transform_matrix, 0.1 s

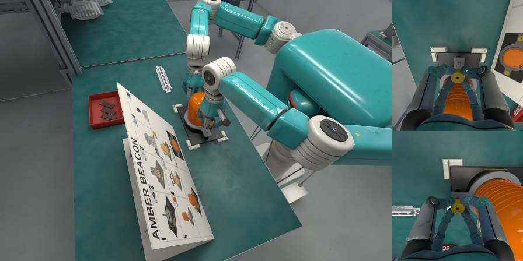R 455 -248 826, 0 0 -100, 77 64 0, 18, tips 0 -16 123, 16 0 122, 0 16 123, -16 0 122. L 469 -87 847, -1 1 -100, 76 65 0, 19, tips 0 16 122, 17 0 122, 0 -16 123, -16 0 122. Camera 733 271 1398, -30 -51 -81, -90 42 7
right matrix: -0.640 0.769 -0.001 0.455 0.769 0.640 -0.004 -0.248 -0.003 -0.003 -1.000 0.826; gripper: 0.018; thumb: 0.000 -0.016 0.123; index: 0.016 0.000 0.122; middle: 0.000 0.016 0.123; ring: -0.016 0.000 0.122
left matrix: -0.652 0.758 -0.008 0.469 0.758 0.652 0.008 -0.087 0.011 -0.001 -1.000 0.847; gripper: 0.019; thumb: 0.000 0.016 0.122; index: 0.017 0.000 0.122; middle: 0.000 -0.016 0.123; ring: -0.016 0.000 0.122

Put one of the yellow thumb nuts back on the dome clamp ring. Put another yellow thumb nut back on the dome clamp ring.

right matrix: -0.639 0.769 -0.001 0.455 0.769 0.639 -0.004 -0.248 -0.002 -0.003 -1.000 0.824; gripper: 0.004; thumb: 0.000 -0.008 0.119; index: 0.007 0.000 0.117; middle: 0.000 0.003 0.117; ring: -0.006 0.000 0.117
left gripper: 0.004; thumb: 0.000 0.011 0.120; index: 0.012 0.001 0.120; middle: 0.000 -0.006 0.118; ring: -0.009 0.001 0.119
